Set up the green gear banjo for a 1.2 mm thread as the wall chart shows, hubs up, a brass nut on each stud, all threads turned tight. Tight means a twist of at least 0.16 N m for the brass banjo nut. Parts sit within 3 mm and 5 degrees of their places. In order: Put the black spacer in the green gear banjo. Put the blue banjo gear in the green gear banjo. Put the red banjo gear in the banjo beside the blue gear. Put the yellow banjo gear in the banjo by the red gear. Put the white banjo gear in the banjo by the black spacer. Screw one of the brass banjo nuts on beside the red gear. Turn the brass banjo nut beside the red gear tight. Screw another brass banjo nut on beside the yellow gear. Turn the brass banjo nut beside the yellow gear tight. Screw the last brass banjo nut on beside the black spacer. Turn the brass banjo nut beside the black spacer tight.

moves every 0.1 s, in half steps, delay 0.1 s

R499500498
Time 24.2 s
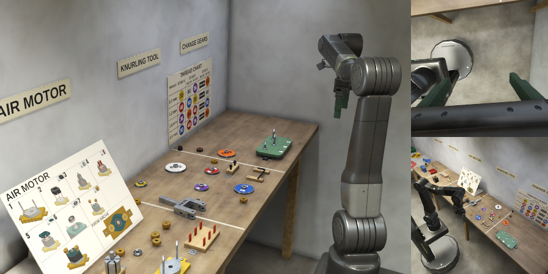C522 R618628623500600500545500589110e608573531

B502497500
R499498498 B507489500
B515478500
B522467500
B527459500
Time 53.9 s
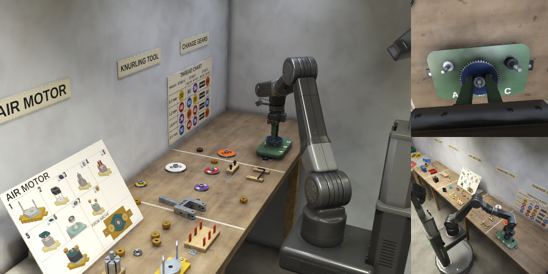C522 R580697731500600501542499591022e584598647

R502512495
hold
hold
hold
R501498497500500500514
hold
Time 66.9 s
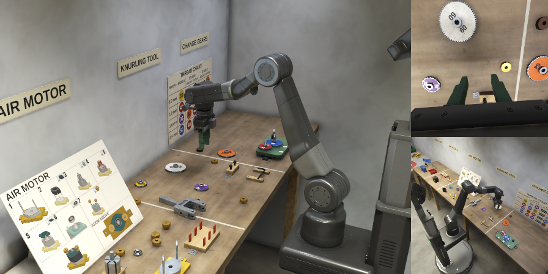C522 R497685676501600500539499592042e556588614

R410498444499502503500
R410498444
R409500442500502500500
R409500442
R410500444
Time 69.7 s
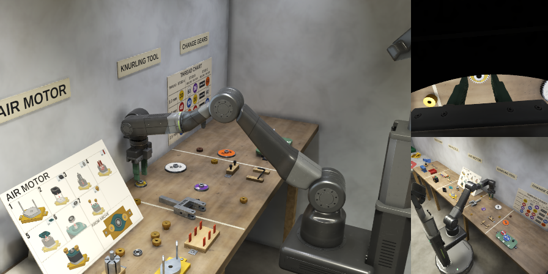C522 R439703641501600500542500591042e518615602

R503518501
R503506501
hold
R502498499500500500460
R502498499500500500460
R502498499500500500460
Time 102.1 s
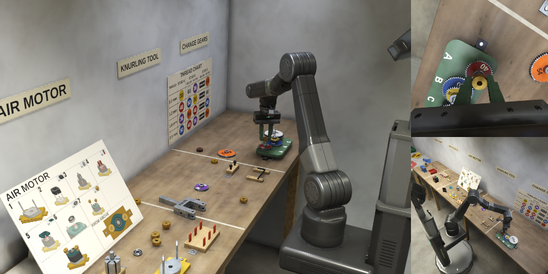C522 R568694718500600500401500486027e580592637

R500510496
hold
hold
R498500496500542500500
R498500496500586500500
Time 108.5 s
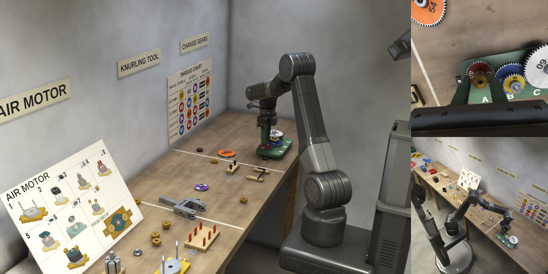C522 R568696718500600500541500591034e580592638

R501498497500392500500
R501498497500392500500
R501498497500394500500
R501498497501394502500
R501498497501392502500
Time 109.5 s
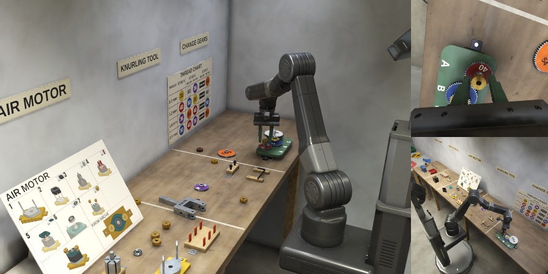C522 R568696718500600500400500500034e580592638

R502498499500498500500
R502498499500500500467
hold
hold
hold
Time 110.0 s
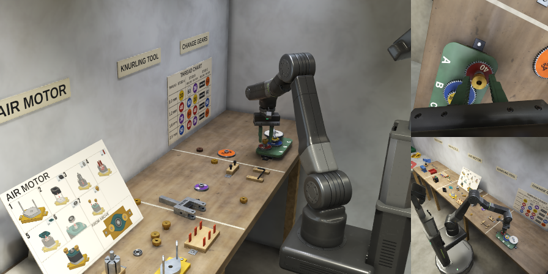C522 R568696718500600500400500496034e580592638

hold
hold
R498498496501508502500
R498498496501546502500
R498498496500586500500
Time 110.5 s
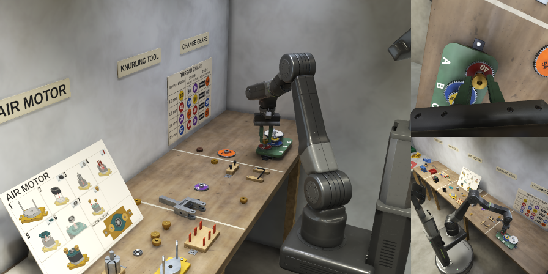C522 R568696718500600500400500504027e580592638

R498498496500604500500
R499498498500608500500
R501498497500608500500
R500498496502608499500
R500498496500608500500
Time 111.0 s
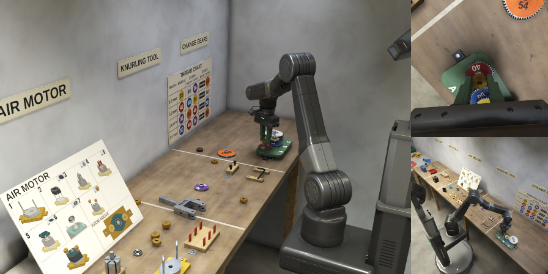C522 R568696719500600500448500585027e580592638

R500498496500608500500
R500498496500608500500
R500498496500608500500
R500498496500608500500
R500498496500608500500
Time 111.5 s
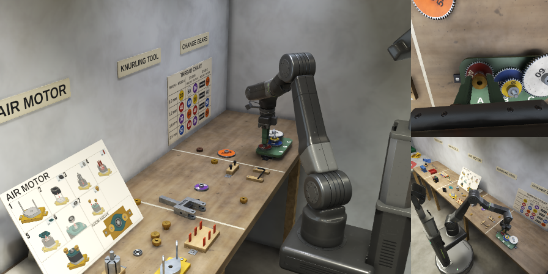C522 R568696719500600500546500589027e580592638

R500498496500606500500
R500498496500606500500
R500498496500608500500
R499498494500608500500
R499498494500608500500
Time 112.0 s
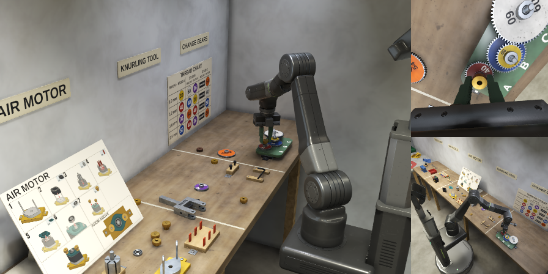C522 R568696719500600500600500506027e580592638

R499498494500608500500
R499498494500608500500
R499498494500608500500
R497498495500606500500
R497498495498606501500
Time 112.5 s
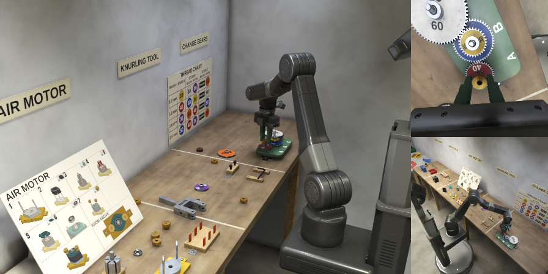C522 R568696719501600500557500418027e580592638

R497498495501608502500
R497498495501608502500
R497498495498608501500
R498498496500608500500
R498498496501608502500
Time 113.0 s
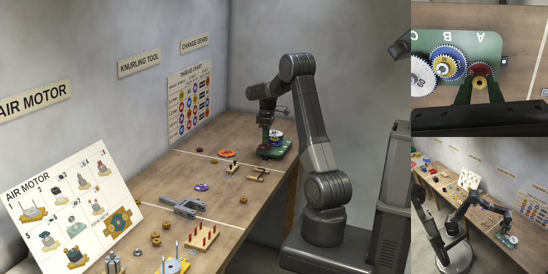C522 R568696719501600500459500409027e580592638

R498498496501600502510
R498498496500562500507
hold
hold
hold
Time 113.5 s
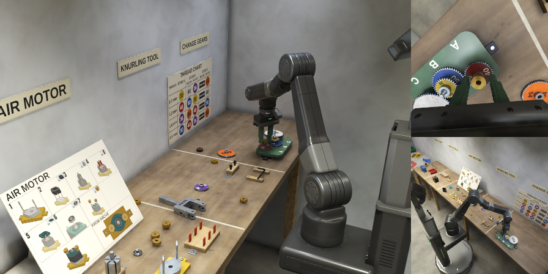C522 R568696718501600500415500447036e580592638

hold
hold
hold
R501498497501454502500
R501498497501410502500
R501498497500394500500
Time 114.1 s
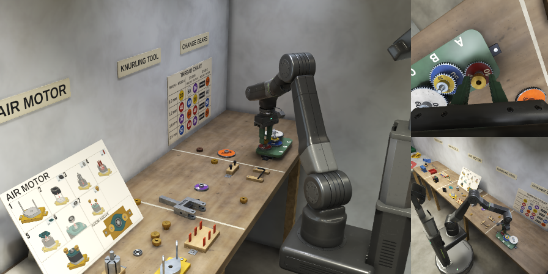C522 R568696718500600500431500428034e580592638

R499498498500392500500
R499500498500392500500
R501498497500394500500
R501498497500394500500
R501498497500392500500
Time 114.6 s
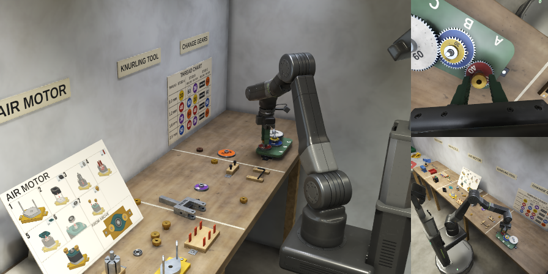C522 R568696718500600500525500403034e580592638

R501498497500392500500
R501498497500394500500
R501498497500394500500
R501498497500392500500
R501498497500392500500
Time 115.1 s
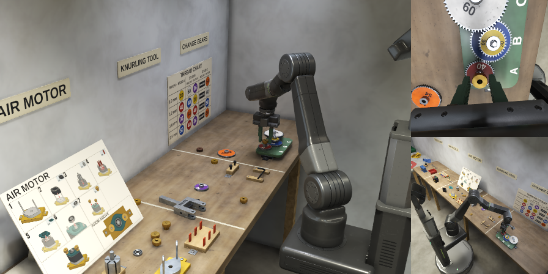C522 R568696718500600500596500472034e580592638

R501498497500392500500
R501498497500392500500
R501498497500394500500
R501498497500394500500
R502498499500392500500
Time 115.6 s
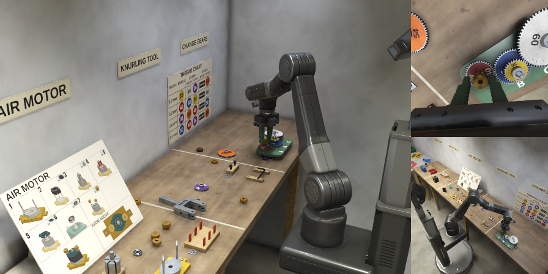C522 R568696718500600500574500567034e580592638

R502498499500392500500
R499498498500394500500
R499498498500394500500
R501500497500392500500
R501500497500392500500
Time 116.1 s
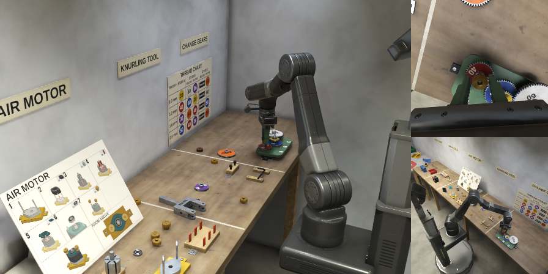C522 R568696718500600500480500598034e580592638

R501498497501392502500
R501498497501392502500
R501498497500394500500
R501498497500394500500
R501498497500400500500
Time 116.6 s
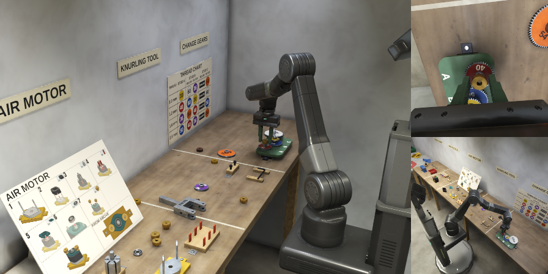C522 R568696718500600500406500534034e580592638

R501498497500438500500
hold
hold
R501498497500500500466
hold
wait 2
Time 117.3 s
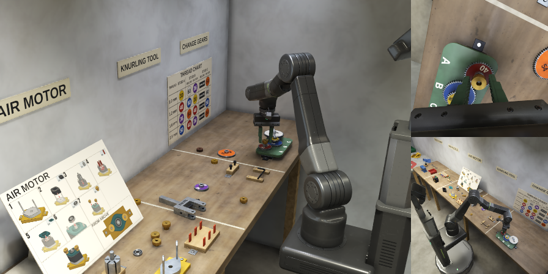C522 R568696718500600499400500496034e580592638

hold
hold
R499498498501508502500
R499498498503546501500
R499498498502586499500
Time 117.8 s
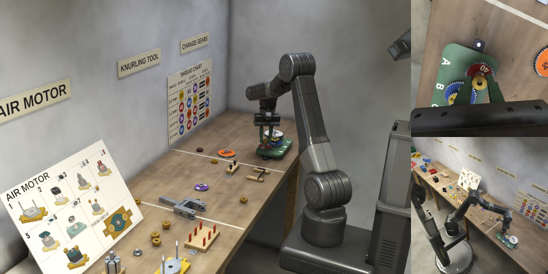C522 R568696718500600500400500504027e580592638

R499498498500604500500
R499498498500606500500
R499498498500606500500
R501498497500608500500
R501498497500608500500
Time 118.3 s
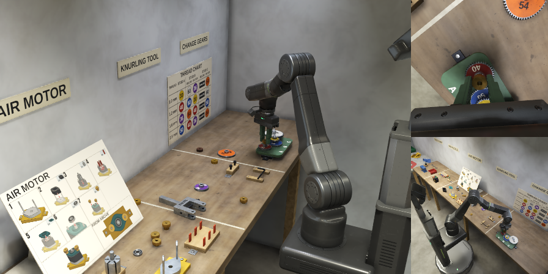C522 R568696718500600500439500579027e580592638

R501498497500608500500
R501498497500608500500
R502498495500608500500
R502498495500606500500
R502498495500606500500
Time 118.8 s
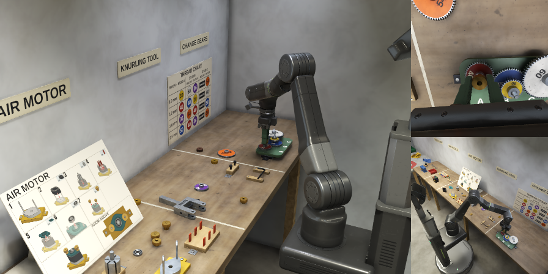C522 R568696719500600500546500589027e580592638

R502498495500608500500
R501498493500608500500
R501498493500608500500
R501498493498608501500
R499498494498608501500
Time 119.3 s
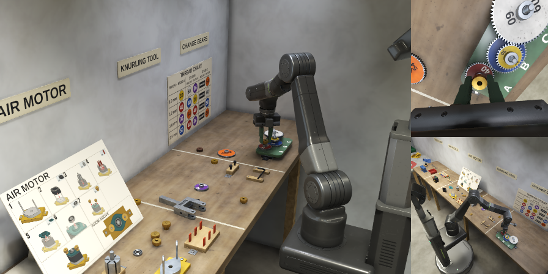C522 R568696719500600501600500506027e580592638

R499498494498606501500
R498498492498606501500
R498498492498608501500
R496498493498608501500
R497498495498608501500
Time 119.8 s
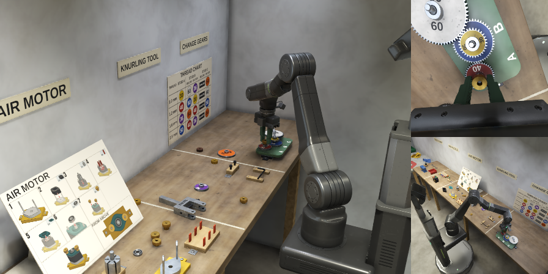C522 R569696719500600501557500417027e580592638

R497498495499606503500
R497498495501606502500
R495498496500608500500
R495498496500608500500
R495498496501608502500
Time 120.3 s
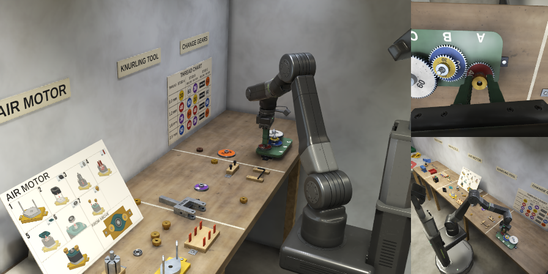C522 R569696719501600500459500409027e580592638

R496498497501600502510
R496498497500560500507
R496498497500520500500
hold
R502498499501500502500
